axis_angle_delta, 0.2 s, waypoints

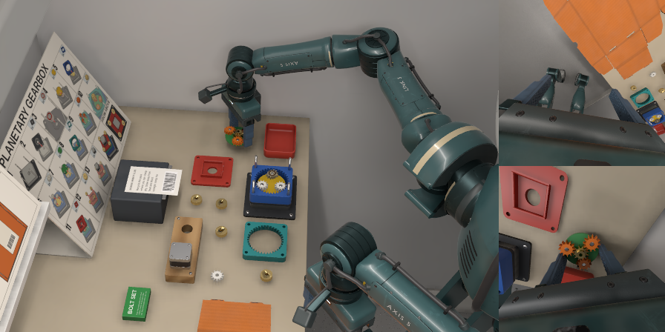R 172 -718 37, -1 1 -100, -8 -100 -1, 60. L 410 -74 246, 0 0 -100, 0 -100 0, 110. Base. Camera 877 372 1268, -39 -58 -72, -84 54 2

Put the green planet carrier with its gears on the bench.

right position: 0.0 -0.3 -1.5; rotation: -0.32 -0.08 -0.94 2.0; gripper: 5.1
left position: 0.0 0.0 0.0
base: 0.0 0.0 0.0
